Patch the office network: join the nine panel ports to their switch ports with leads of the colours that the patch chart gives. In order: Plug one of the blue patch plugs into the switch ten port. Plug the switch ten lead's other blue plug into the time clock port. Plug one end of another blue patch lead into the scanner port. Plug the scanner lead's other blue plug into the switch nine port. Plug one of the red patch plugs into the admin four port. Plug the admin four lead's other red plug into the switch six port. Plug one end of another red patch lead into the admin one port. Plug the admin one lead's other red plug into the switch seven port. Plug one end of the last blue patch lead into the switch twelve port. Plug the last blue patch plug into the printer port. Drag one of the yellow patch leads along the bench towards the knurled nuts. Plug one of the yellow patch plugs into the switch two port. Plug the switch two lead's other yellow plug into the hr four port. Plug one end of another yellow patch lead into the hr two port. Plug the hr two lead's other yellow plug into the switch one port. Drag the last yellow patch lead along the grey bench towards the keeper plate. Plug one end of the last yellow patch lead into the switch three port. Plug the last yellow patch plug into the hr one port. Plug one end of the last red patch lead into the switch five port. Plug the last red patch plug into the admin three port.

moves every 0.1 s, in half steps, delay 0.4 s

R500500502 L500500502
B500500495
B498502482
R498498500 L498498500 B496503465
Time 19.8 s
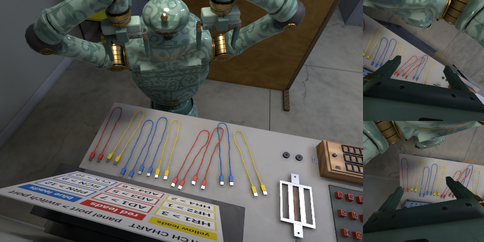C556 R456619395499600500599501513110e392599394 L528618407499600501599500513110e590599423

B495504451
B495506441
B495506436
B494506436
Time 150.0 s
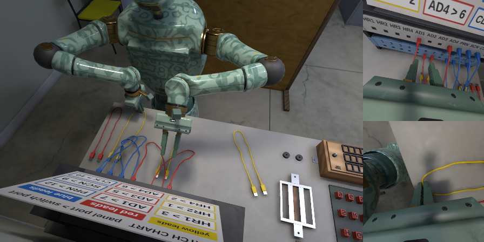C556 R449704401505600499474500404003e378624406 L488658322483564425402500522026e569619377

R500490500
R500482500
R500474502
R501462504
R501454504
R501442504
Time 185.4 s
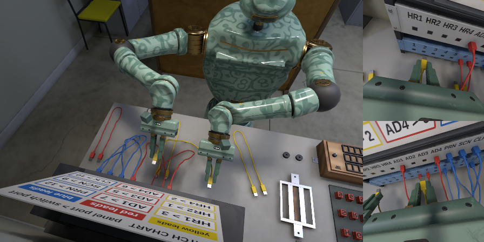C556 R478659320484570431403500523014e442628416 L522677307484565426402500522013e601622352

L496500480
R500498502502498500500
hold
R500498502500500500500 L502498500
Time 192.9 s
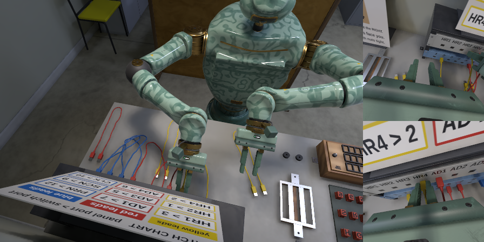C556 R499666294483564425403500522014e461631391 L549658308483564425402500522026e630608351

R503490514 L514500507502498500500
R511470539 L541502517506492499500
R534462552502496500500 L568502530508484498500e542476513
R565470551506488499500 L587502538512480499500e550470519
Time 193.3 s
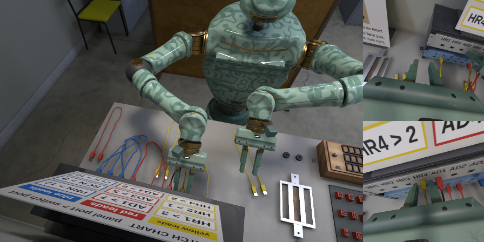C556 R499666294483564425403500522027e461631391 L549658308483564425402500522026e630608351

R588486544508482500500 L597506539514478499500e559470524
R601496537510478500500 L602506541514476499500
R606500533512478499500 L602506542516474498500
R606500531510478500500 L598506543516476498500
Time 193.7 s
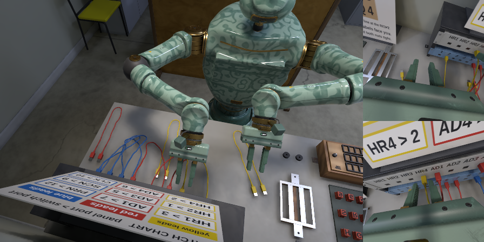C556 R502661301484565425402500521027e459628393 L557659311488567427401500516026e635606353

R604502532510478500500 L598506543514476499500
R601502530510478500500 L596504544515476501500
R601506530510478500500 L583504539513480501500
R601518528508478500500e553494473 L564504529510484500500
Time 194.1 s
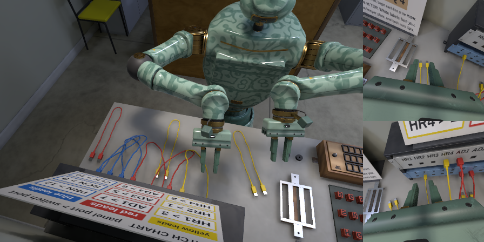C556 R523659309495570429400499506027e465624389 L579660320500574433400499499026e649600358

R587538523502480500500 L539502518508490500500
R567562516493486497500 L516500509504494499500
R543582509489490496500
R518592500485496495500
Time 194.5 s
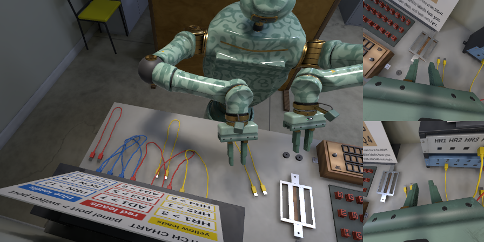C556 R546660316506575434401499490027e476621382 L599661328510580441402499483026e664599366

R505588497483500496500
R502572498485500495500
R500550498489500496500
R498530500494500499500
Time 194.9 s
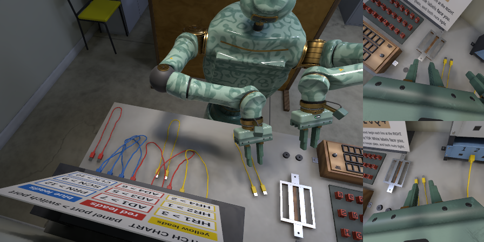C556 R562673319514573434402499478027e484628377 L604661331513582444403500478026e668599368

R498514500
hold
hold
hold
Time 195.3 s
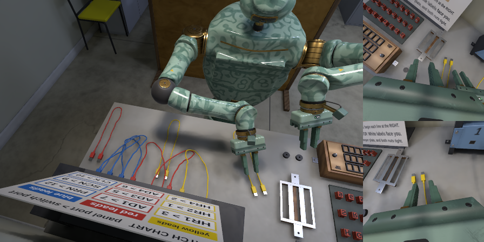C556 R563689319517565426402500478027e483642377 L604661331513582444403500478026e668599368

R509512484500504498500
R515528466500508498500
R512530464500508500500
R508524472
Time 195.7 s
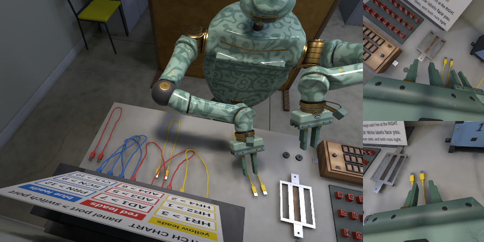C556 R562691319517565426403499478027e483643377 L604661331513582444403500478026e668599368

R505518478
R504518481
R503514487
R501510494
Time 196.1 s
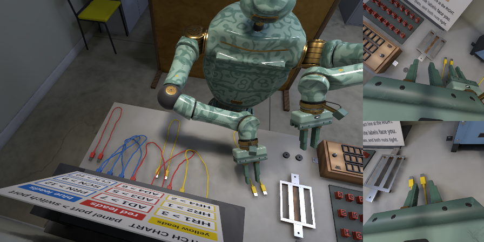C556 R565697312514565425402500482027e488647375 L604661331513582444403500478026e668599368

R499508496
R501508496
hold
hold
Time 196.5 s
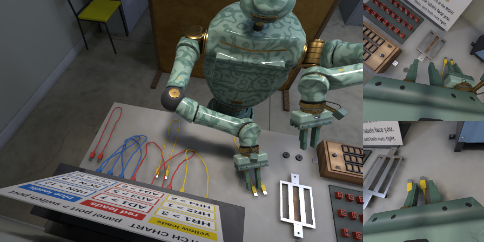C556 R566700308514565425402500482027e491649375 L604661331513582444403500478026e668599368

R500502500500500500473
hold
hold
R502502502
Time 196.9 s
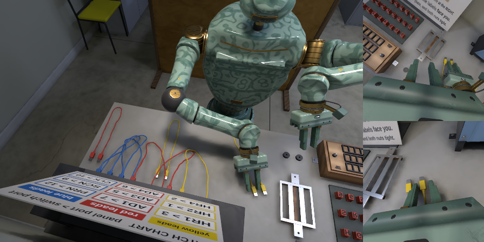C556 R566701308513564425402500482027e492650375 L604661331513582444403500478026e668599368

R501498504
R500474516
R496446530
R494422536
